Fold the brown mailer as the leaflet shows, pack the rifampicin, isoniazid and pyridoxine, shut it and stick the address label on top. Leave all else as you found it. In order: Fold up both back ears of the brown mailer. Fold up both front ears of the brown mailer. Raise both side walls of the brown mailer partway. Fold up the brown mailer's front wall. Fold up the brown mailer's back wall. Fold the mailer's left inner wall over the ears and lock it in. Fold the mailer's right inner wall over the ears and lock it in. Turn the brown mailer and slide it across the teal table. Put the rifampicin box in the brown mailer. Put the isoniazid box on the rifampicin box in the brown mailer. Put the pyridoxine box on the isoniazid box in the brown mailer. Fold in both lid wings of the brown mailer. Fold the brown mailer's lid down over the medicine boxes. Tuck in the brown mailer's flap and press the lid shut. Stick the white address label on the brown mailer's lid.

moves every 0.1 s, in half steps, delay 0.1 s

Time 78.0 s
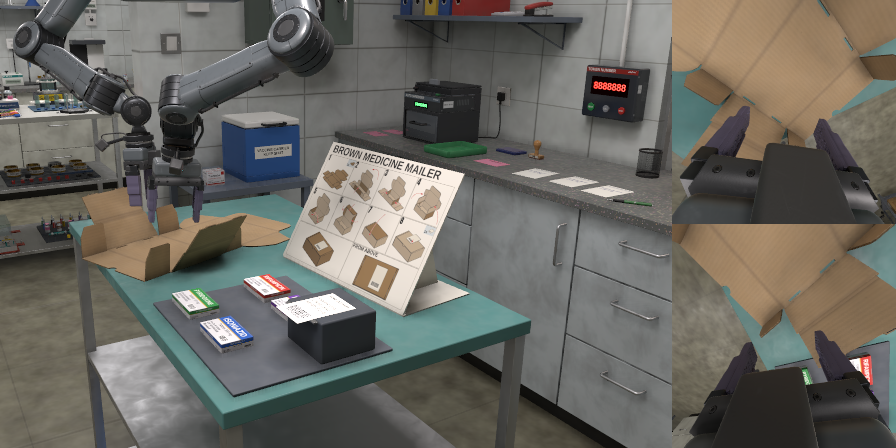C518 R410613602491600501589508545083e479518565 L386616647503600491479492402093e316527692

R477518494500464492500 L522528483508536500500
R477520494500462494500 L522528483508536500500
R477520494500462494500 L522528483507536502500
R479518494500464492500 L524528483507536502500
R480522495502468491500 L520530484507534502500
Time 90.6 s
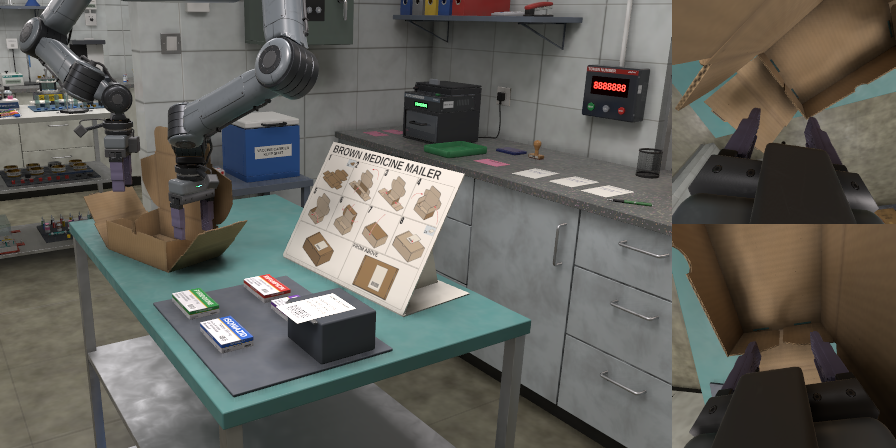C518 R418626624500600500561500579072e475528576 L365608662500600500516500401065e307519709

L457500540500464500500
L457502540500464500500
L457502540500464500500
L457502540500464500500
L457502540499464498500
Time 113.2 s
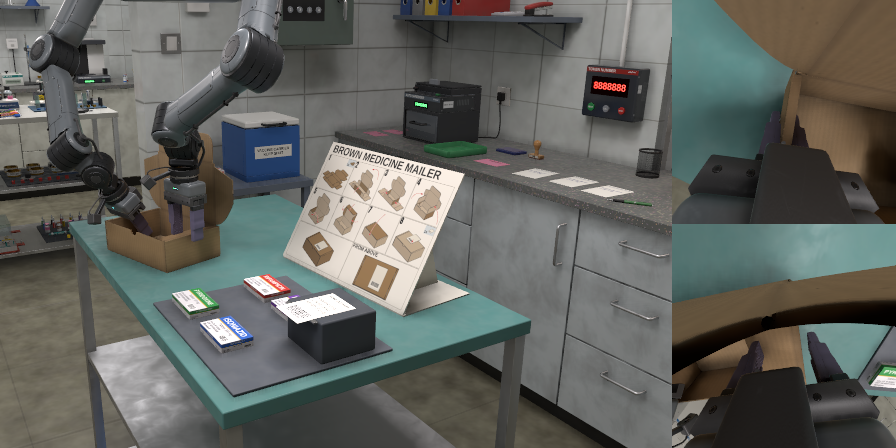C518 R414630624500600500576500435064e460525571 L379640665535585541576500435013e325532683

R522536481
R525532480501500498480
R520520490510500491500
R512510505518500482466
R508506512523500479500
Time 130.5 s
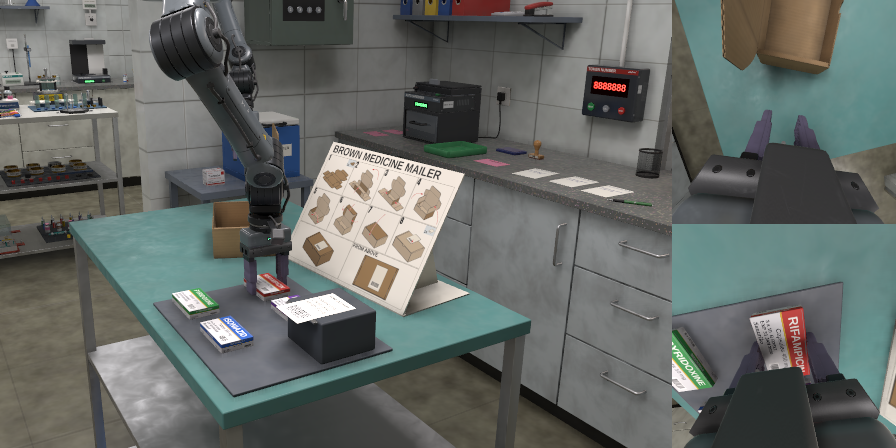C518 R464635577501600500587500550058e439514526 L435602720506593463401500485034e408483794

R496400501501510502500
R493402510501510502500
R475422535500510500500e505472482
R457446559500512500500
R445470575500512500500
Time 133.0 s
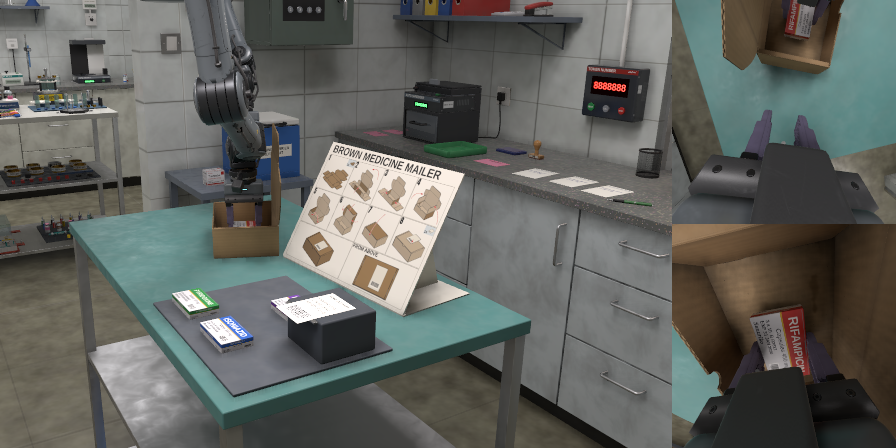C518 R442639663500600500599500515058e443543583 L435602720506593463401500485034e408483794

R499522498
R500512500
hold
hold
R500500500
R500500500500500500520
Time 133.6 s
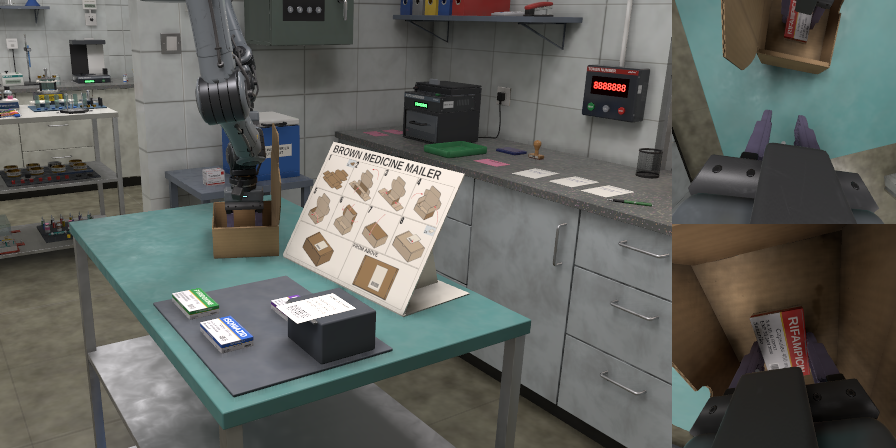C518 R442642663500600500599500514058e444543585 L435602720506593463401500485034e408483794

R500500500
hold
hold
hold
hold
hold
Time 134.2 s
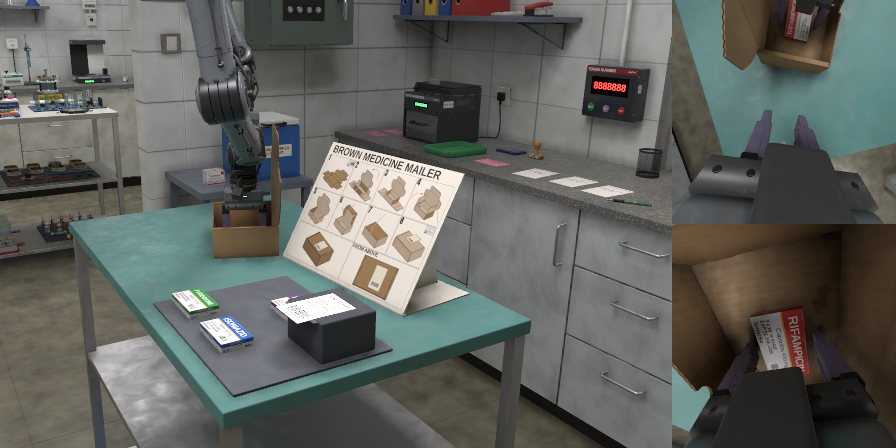C518 R442642663500600500599500514078e444543585 L435602720506593463401500485034e408483794

hold
R500492500
R500456500500496500500
R498418501501494502500
R497400497501494502500
R501402489500492500500
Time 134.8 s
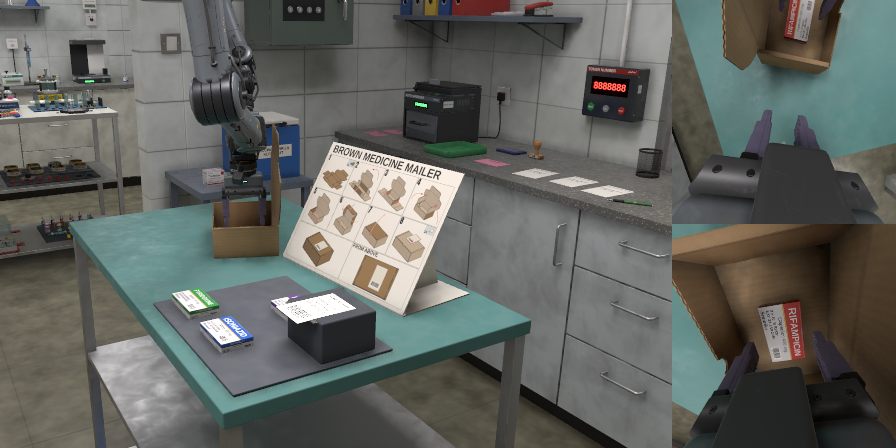C518 R442624663499600501598500519078e439543579 L435602720506593463401500485034e408483794

R505422459499492498500
R506446427498492499500
R505472403498492501500
R505492396500492500503
R506500394500494500500
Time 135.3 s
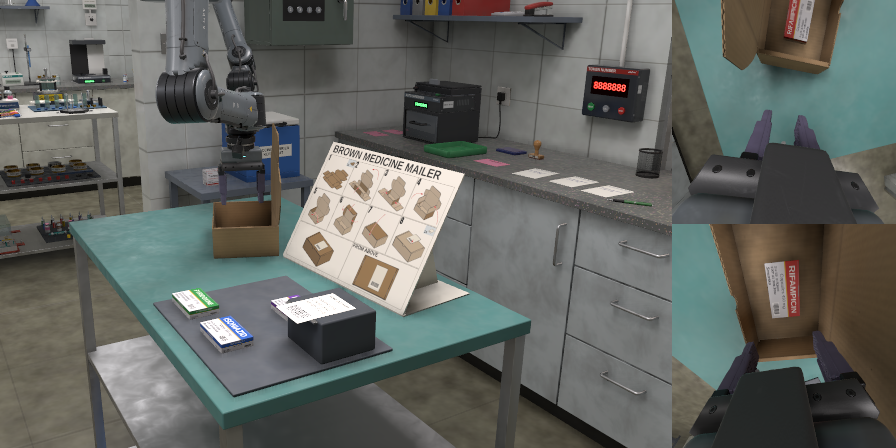C518 R443614643500600500597500525078e431538559 L435602720506593463401500485034e408483794

R507500396498494501500
R505498396498494501500
R506498398500494500500e530440412
R507500396500492500500
R507500396500492500500
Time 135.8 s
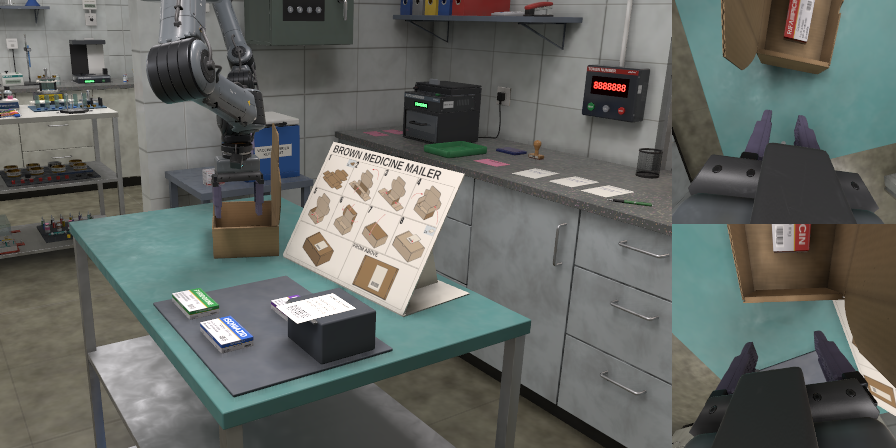C518 R445613612500600500595500532081e436523535 L436602720506593463401500485034e408483794

R506500398500494500500
R506498398500494500500
R506498398500494500500
R505500396500494500500
R505500396500494500500
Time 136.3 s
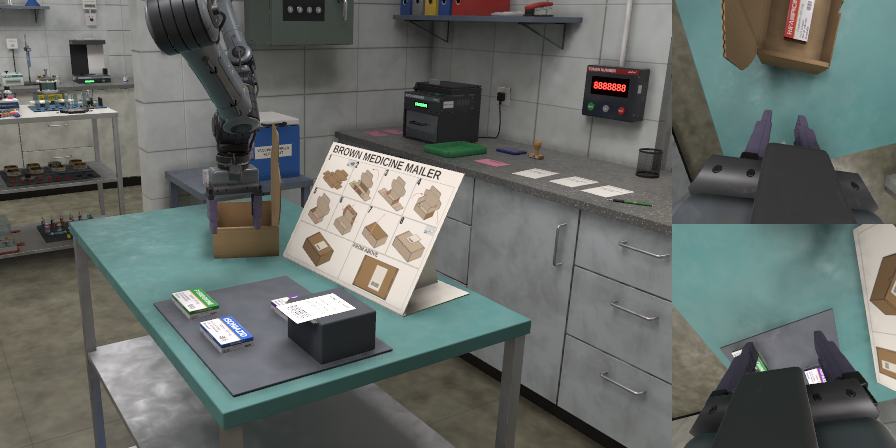C518 R447613583500600500593500537081e439501518 L435602720506593463401500485034e408483794

R505498396500492500500
R508498398500492500500
R508500398500494500500
R506500398500494500500
R506498398500494500500
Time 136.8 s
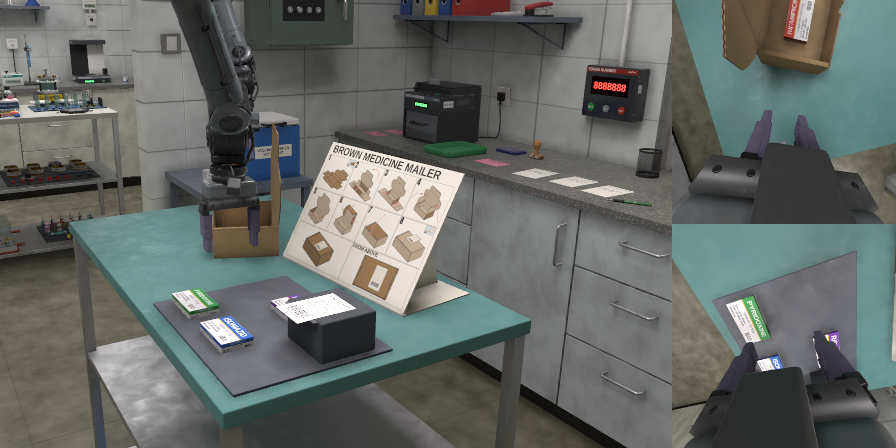C518 R448613558500600500590500543081e440482510 L435602720506593463401500485034e408483794

R506498398500494500500
R506498398500494500500
R506500394500492500500
R508506398500492500500
R503536426500494500500
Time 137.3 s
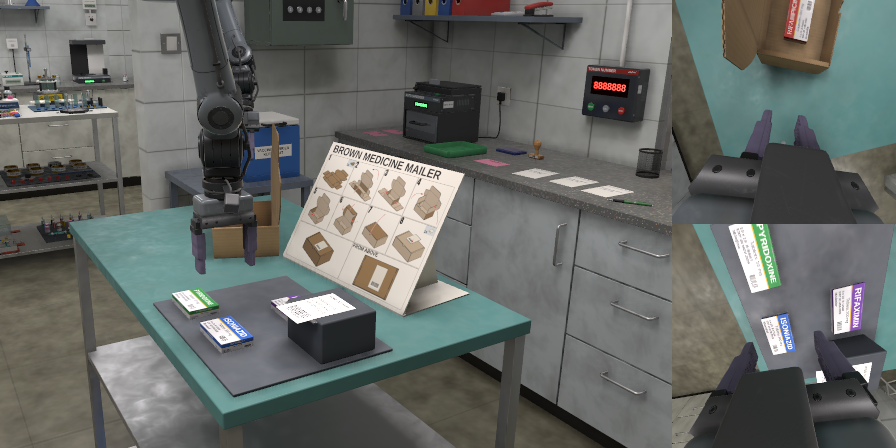C518 R450613529500600500587500549081e441471507 L435602720506593463401500485034e408483794

R501564460500494500500
R499550488
hold
R501500498
hold
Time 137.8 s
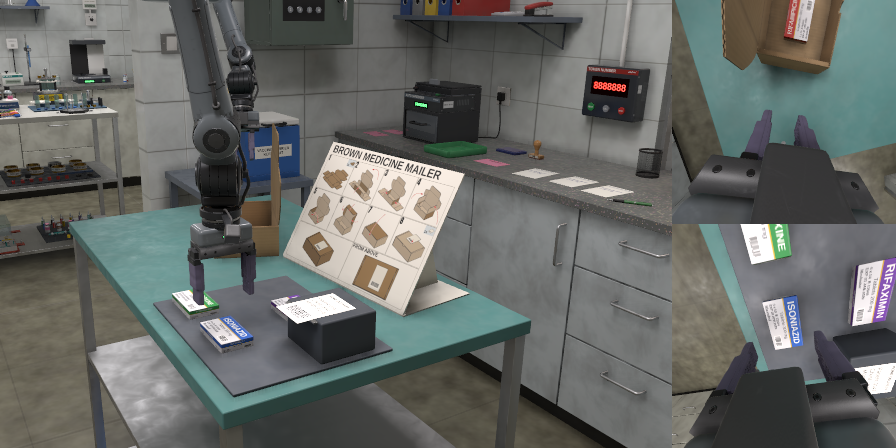C518 R450622524500600500586500551081e440478509 L435602720506593463401500485034e408483794

hold
hold
R500524500500500500496
R502550501
R501560504
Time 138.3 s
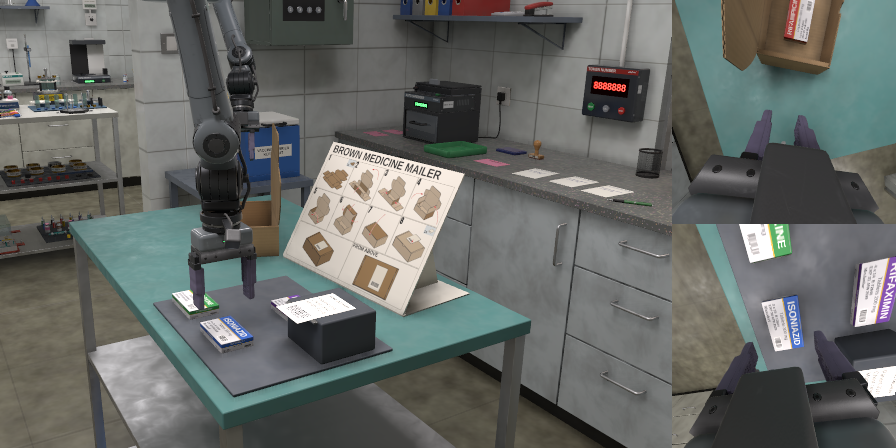C518 R450627524500600500586500551077e439484510 L435602720506593463401500485034e408483794

R502558501498500501496
R502556499
R501552502
R500532500
R500510500
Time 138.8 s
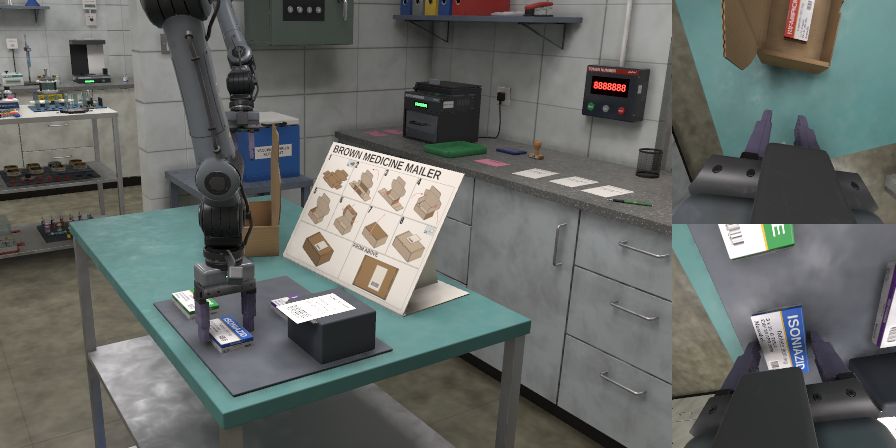C518 R451641524500600500586500551073e438497515 L435602721506593463401500485034e408483794

hold
R500500500500500500496
hold
hold
hold
R500500500500500500496
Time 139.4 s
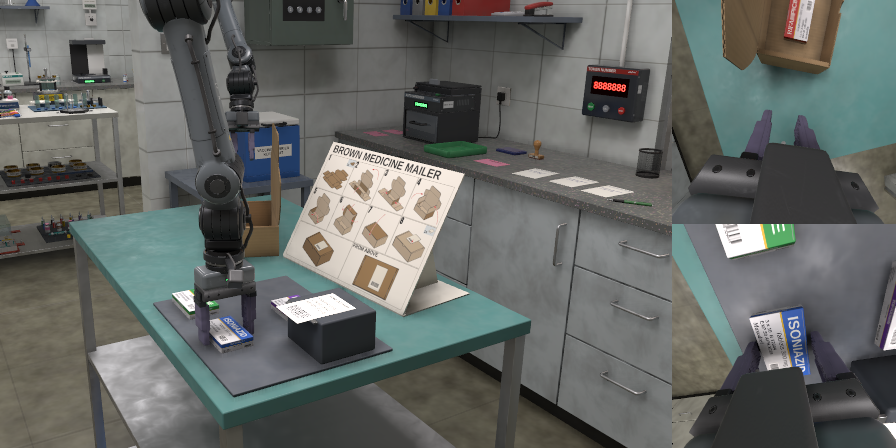C518 R451641524500600500586500551069e438497515 L435602720506593463401500485034e408483794

hold
R500500500500500500496
hold
R500500500500500500496
hold
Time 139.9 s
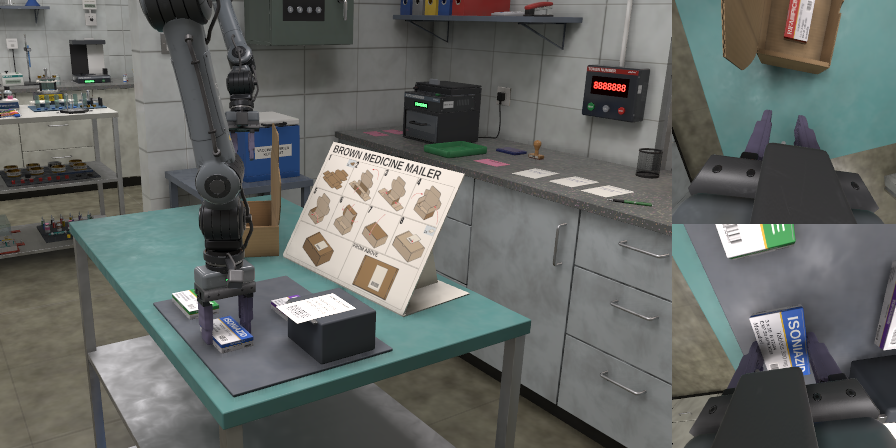C518 R451641524500600500586501551059e438497515 L435602720506593463401500485034e408483794

R500500500500500500496
hold
R500500500500500500496
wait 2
R500458500500502500500
R500414500500506500500
R500396500500506500500
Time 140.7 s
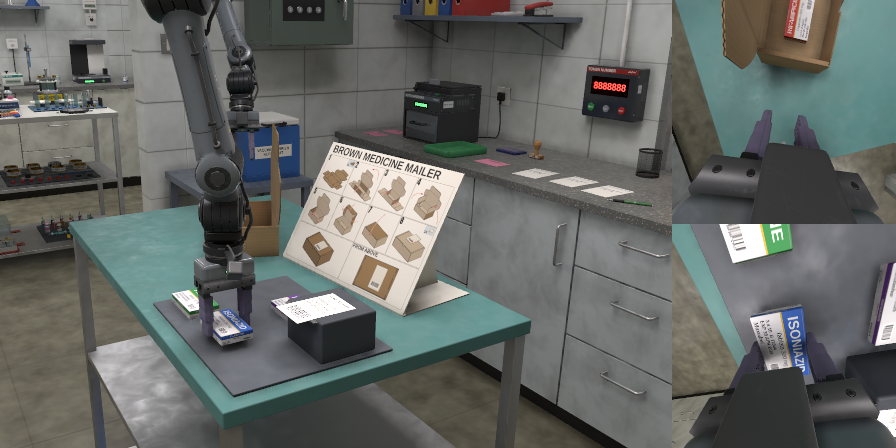C518 R451632524500600499587501550058e439488511 L435602721506593463401500485034e408483794

R500404515502508499500
R496426545502508499500
R494450573500508500500
R492474594500508500500
R494492600500508500500
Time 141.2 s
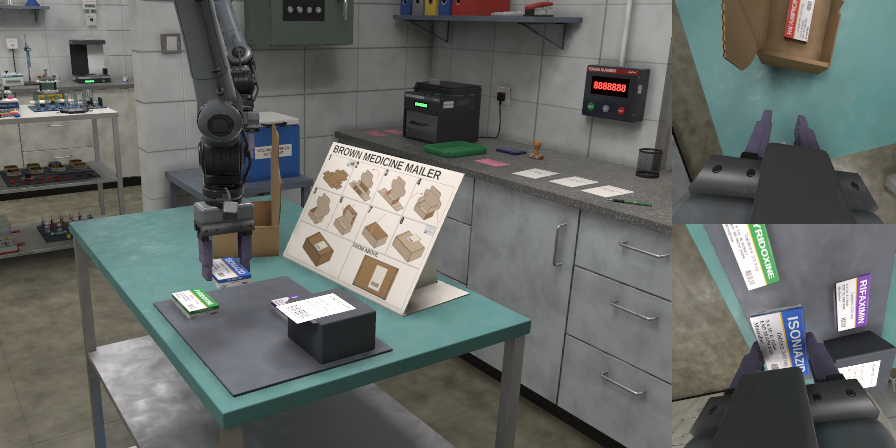C518 R449614541500600500591500542058e441475508 L435602720506593463401500485034e408483794

R494498602500508500500
R494498602502506499500
R494498600502506501500
R494500600501506502500
R494500600500506500500e500562523 L500500500
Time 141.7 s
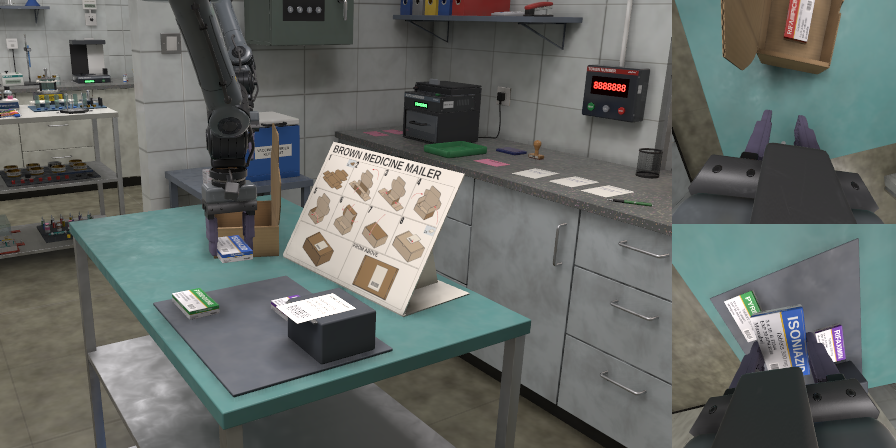C518 R448614566500600500593500537058e439488511 L435602720506593463401500485034e408483794

R494498600500508500500e502564529
R494498600500508500500e499568534
R492498600500506500500
R492498600500506500500
R494498600500508500500
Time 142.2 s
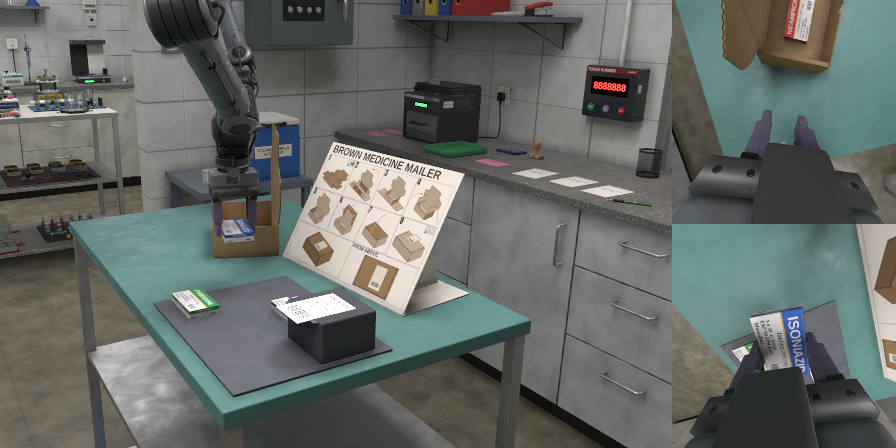C518 R446613594500600500595500531058e439507521 L435602720506593463401500485034e408483794

R496500599500508500500
R494498600500506500500
R492498600500506500500
R494498600500508500500
R494498600500508500500
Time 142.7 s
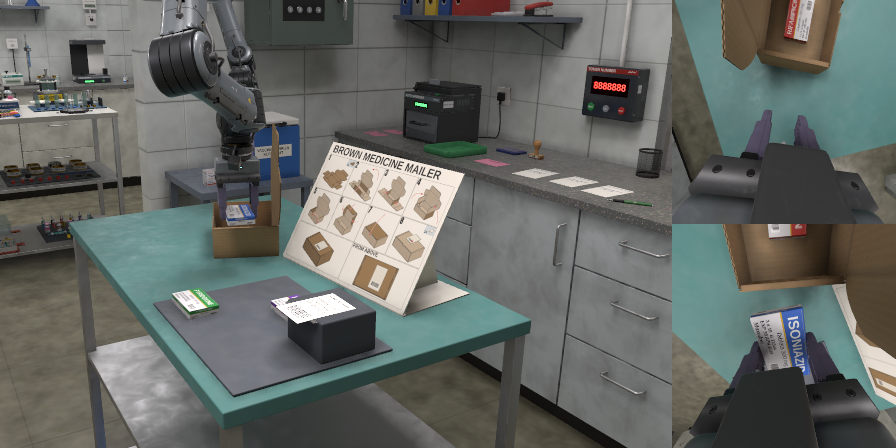C518 R445613624500600500597500523058e434528541 L435602720506593463401500485034e408483794

R493498598500506500500
R494498600500506500500
R494498602500506500500
R492500602500508500500
R494506600500508500500
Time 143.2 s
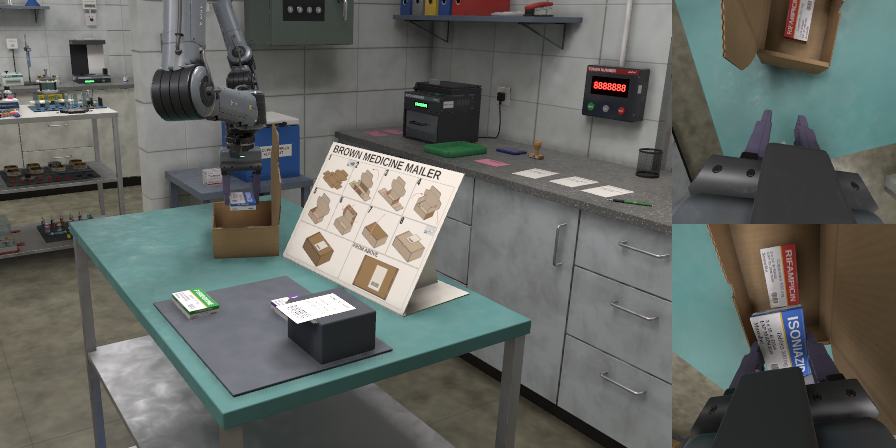C518 R443613652500600500599500517058e430540565 L435602720506593463401500485034e408483794

R495530583500506500500
R497560559
R498584530502502499500
R500590506
R501568496
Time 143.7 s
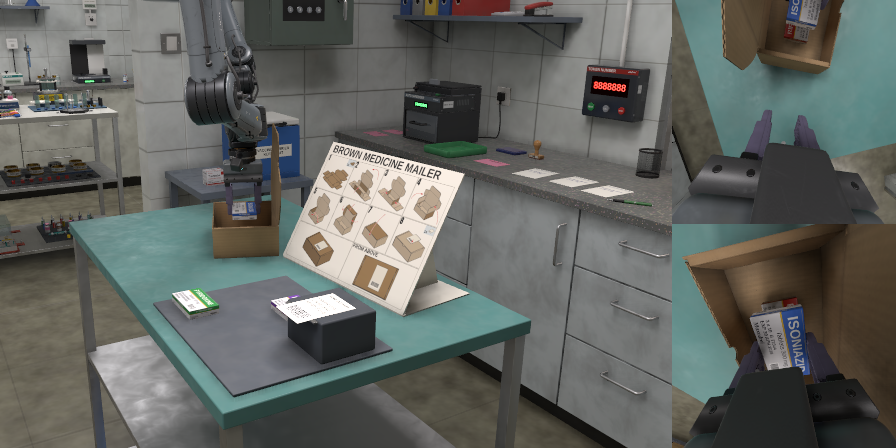C518 R442631663500600500599500514058e442543581 L435602720506593463401500485034e408483794

R501540496
R500526500
R500522500
R499514498
hold
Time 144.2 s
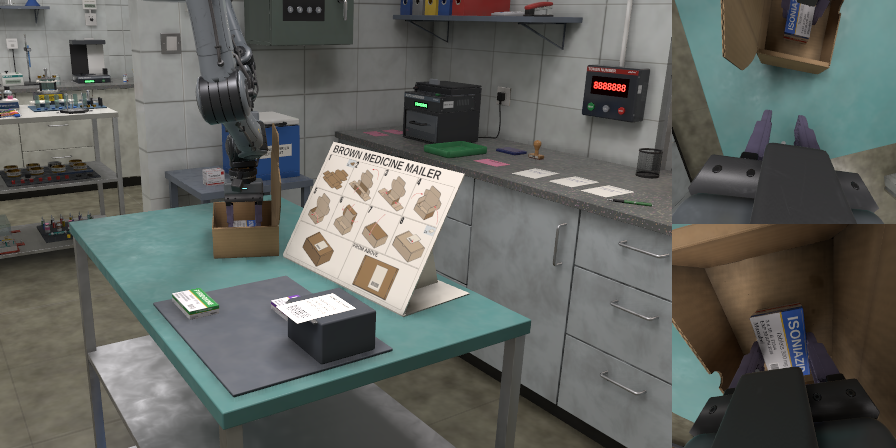C518 R442637663500600500599500514058e444543583 L435602720506593463401500485034e408483794

hold
hold
R500500500500500500519
hold
hold
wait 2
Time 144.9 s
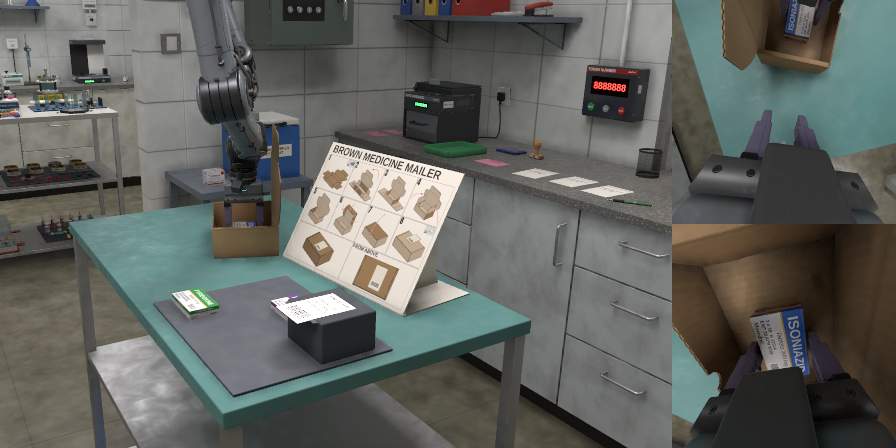C518 R442637663500600500599500514077e444543583 L435602720506593463401500485034e408483794

hold
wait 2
R500492500
R500456500500496500500
R499420498500492500500
R499406488500492500500
